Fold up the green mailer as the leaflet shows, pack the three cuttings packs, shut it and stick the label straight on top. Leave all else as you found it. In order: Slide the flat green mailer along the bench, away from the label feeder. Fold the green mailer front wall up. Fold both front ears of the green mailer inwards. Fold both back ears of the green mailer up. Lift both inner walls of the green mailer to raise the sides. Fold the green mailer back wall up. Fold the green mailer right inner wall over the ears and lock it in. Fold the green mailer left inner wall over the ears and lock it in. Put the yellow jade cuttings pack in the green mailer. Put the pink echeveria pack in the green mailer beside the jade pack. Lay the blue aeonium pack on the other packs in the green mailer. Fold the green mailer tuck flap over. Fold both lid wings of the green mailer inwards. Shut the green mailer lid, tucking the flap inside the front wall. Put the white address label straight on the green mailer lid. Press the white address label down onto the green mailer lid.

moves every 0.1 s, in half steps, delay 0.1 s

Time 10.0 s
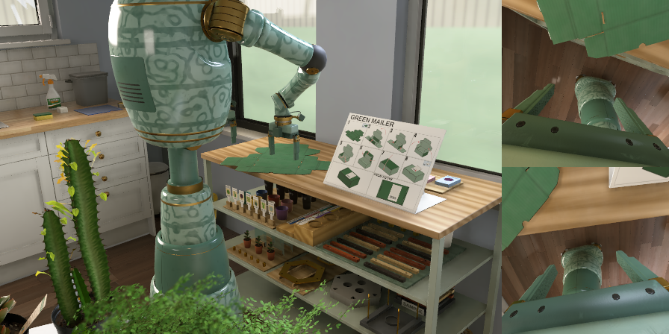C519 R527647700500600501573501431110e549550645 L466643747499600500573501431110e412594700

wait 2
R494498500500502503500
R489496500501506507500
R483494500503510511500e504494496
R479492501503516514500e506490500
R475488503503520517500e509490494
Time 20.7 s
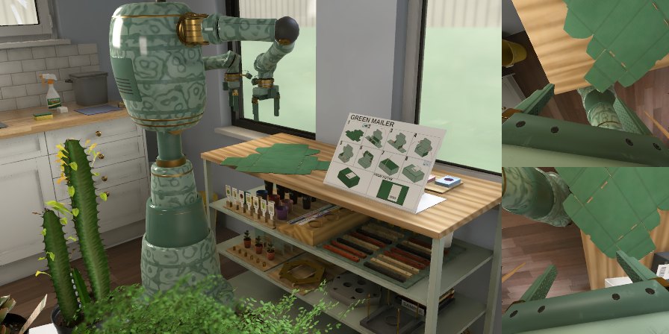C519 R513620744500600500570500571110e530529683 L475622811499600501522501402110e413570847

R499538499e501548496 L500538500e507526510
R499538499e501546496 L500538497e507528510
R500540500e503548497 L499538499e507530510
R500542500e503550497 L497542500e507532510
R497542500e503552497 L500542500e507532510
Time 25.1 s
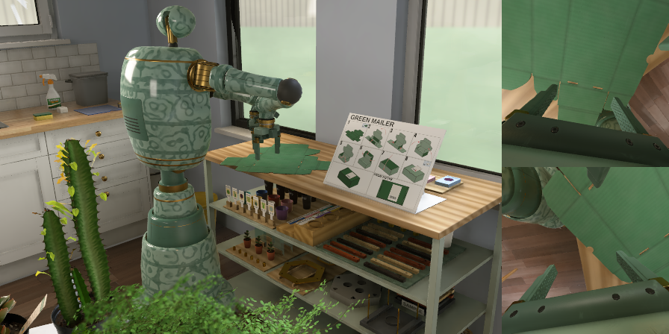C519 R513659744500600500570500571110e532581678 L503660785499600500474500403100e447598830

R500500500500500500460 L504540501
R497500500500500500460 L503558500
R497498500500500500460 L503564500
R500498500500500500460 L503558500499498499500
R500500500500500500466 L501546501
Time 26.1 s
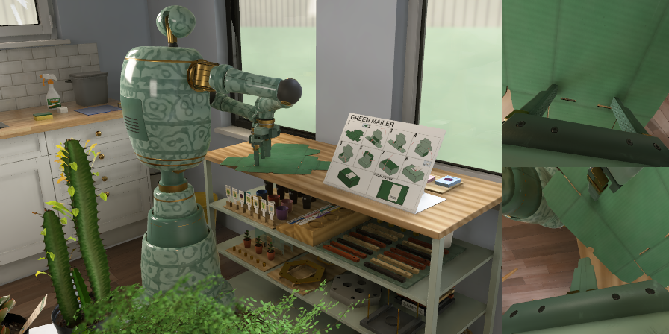C519 R513659744500600500570500571000e532581678 L504679786500600500475500403100e445608823

R500500503 L497514503499502501500
R489500514 L490514521499508501500
R476502530 L481514544499516501500
R464504541 L477514562499520501500
R461504546 L475514566499520501500
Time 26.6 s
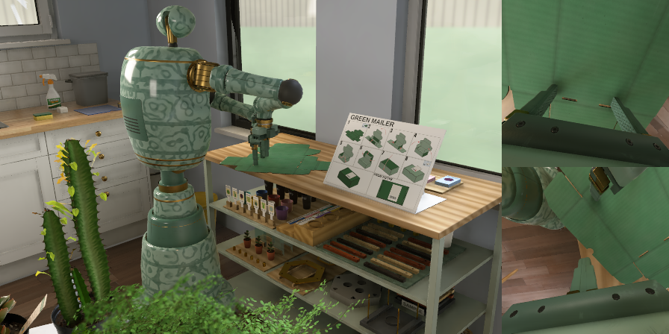C519 R510660747500600500570500571000e533582682 L503679789500600500469500405100e443608826

R460506545 L474516565499520501500
R460506545 L473516563499520501500
R461504546 L473516566500520503500
R461504546 L474516568500520503500
R460506545 L473516566500518503500
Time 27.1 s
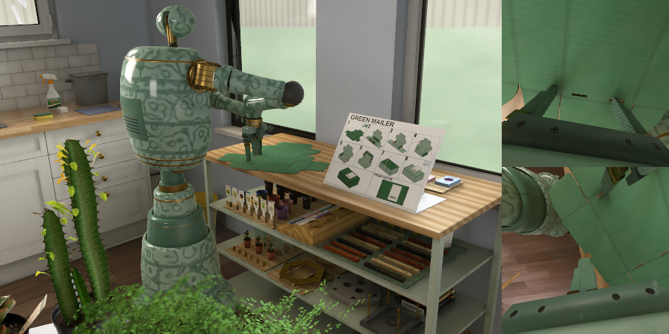C519 R499661759500600500570500571000e536587700 L497679803501600500451500413099e436608839

R460506545 L473516566500518503500
R461504546 L471516568500520503500
R461504546 L471516568500520503500
R463504542 L473516563500518503500
R467504535 L474516559501516504500
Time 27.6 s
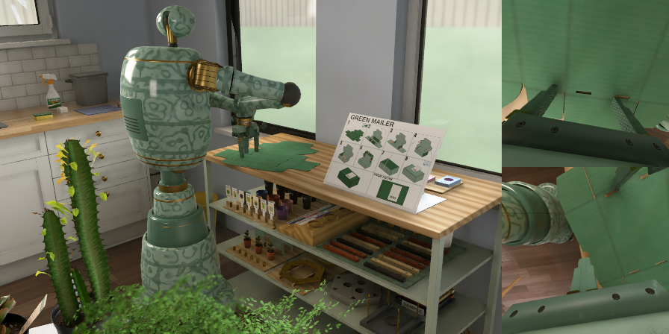C519 R488663771500600500570500571000e534591718 L491679819501600499436500424100e427607849

R483502522 L481516541501510504500
hold
R501500501
hold
hold
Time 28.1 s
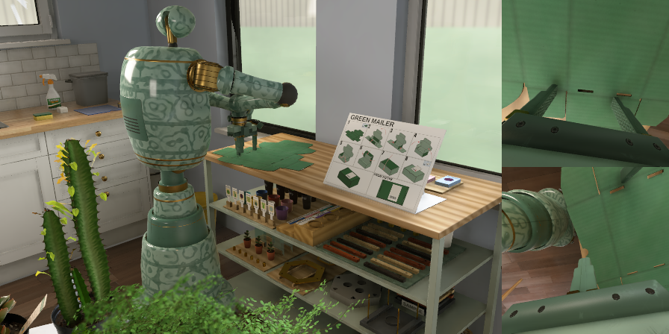C519 R483663775500600500570500571000e532592725 L488679826500600500429500429100e423607853

hold
R501500504
hold
R501500504
hold
hold
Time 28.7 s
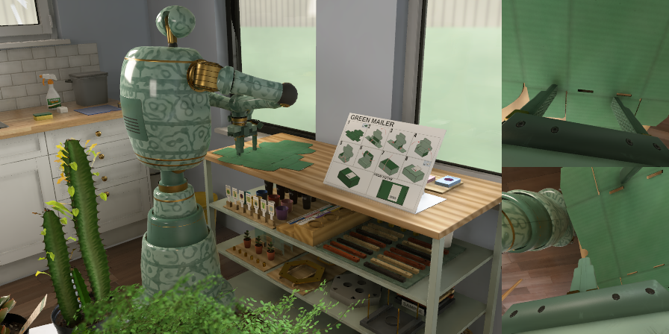C519 R483663776500600500570500571000e532592725 L488679826500600500429500429100e423607853

hold
L494516523500504503500
L495516538501508501500
L495516547501508501500
L495516547501508501500
L495516547501510501500
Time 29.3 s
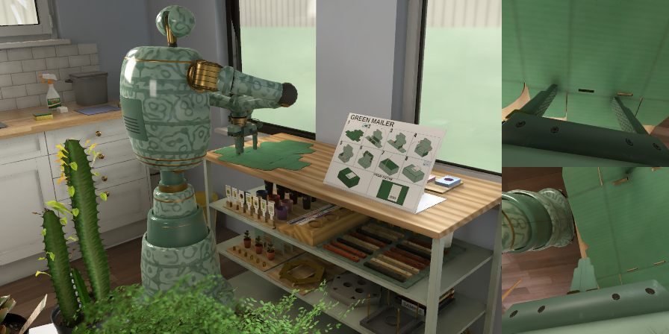C519 R483663776500600500570500571000e532592725 L488679830501600499426500433100e422606854

L497516542501510501500
L496516530
hold
hold
hold
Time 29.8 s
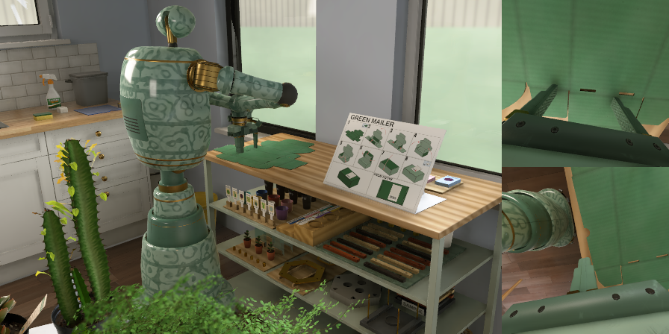C519 R483663776500600500570500571000e532592725 L488679837500600500422500437100e420605855

R496508504499500501500 L494496508
R491518506497500503500 L499480504501500501460
R487528504496498504500 L524478479500496500460
R483534503496498504500 L548486452500490500460
R486534503496500504500 L567492434500488500462
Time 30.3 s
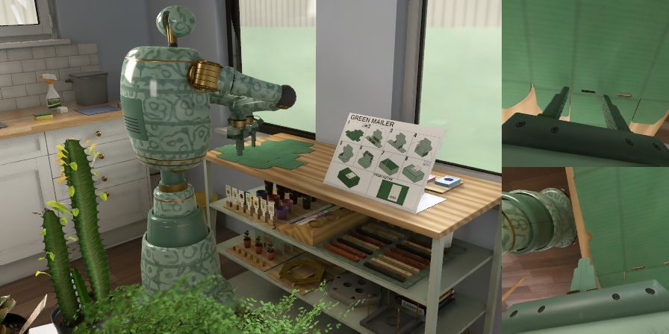C519 R481668777498600497570503572000e531594727 L491676835500600500424500435060e422604855

R487530504496500504500 L574496430500488500500
R491526503 L561506440500488500500
R493520501 L544514456501492499500
R496518501 L523518478501496499500
R499516501 L507518493
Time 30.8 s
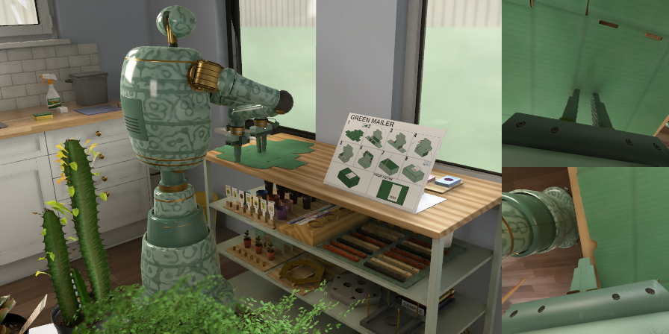C519 R479675778495600495570507571000e528600729 L507678820499600500430499428022e439604838

R501516501 L500516500
R501516501 L497516500
R506510506
R508502509
R513504513500500500500
